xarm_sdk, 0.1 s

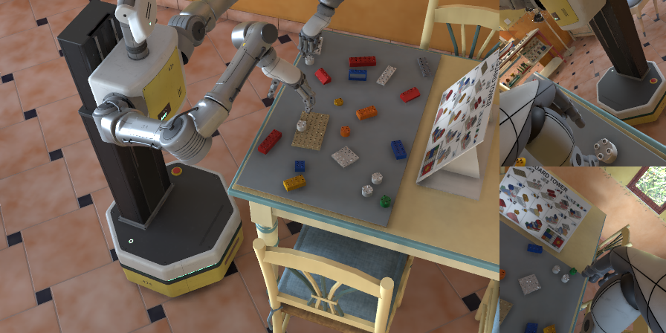R 562 -2 325, 0 0 -100, 100 0 0, 104, tips 9 -10 133, 25 112 135, 7 113 135, -11 113 131. L 436 474 76, 1 -1 -100, 38 93 0, 27, tips 14 -21 134, 16 -81 136, 7 -47 80, -11 -44 71. Base. Camera 1070 -1174 1608, -31 55 -78, 91 41 -7
right.set_servo_cartesian([562.4, -1.7, 324.6, -179.9, 0.1, 90.0])
right.set_gripper_position(850)
right.move_thumb(8.8, -9.9, 133.1)
right.move_index(24.9, 112.3, 134.9)
right.move_middle(6.5, 112.7, 135.3)
right.move_ring(-11.4, 113.1, 131.3)
left.set_servo_cartesian([435.9, 474.3, 76.4, -179.7, 0.6, 157.8])
left.set_gripper_position(221)
left.move_thumb(13.7, -20.7, 134.0)
left.move_index(15.9, -80.9, 135.8)
left.move_middle(7.1, -46.6, 79.9)
left.move_ring(-11.1, -43.6, 71.3)
base.move(0.0, 0.0, 0.0)

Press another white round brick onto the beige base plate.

right.set_servo_cartesian([562.2, -1.3, 325.0, -179.8, 0.1, 90.0])
left.set_servo_cartesian([431.8, 481.0, 77.1, -179.9, 0.0, 157.1])
left.set_gripper_position(223)
left.move_thumb(13.3, -20.5, 134.0)
left.move_index(15.8, -81.1, 135.8)
left.move_middle(7.1, -46.9, 79.7)
left.move_ring(-11.1, -43.9, 70.5)
base.move(0.2, -0.1, 0.0)
